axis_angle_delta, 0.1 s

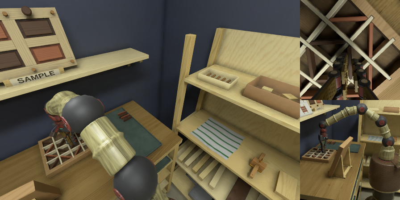R 696 -133 58, 0 -1 -100, -91 -42 1, 7. Base. Camera 21 113 771, 38 -71 -59, -88 -48 1

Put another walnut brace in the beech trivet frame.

position: -0.1 -0.1 -0.5; rotation: 0.85 0.53 -0.02 0.5; gripper: 0.0
base: 0.0 0.0 0.0
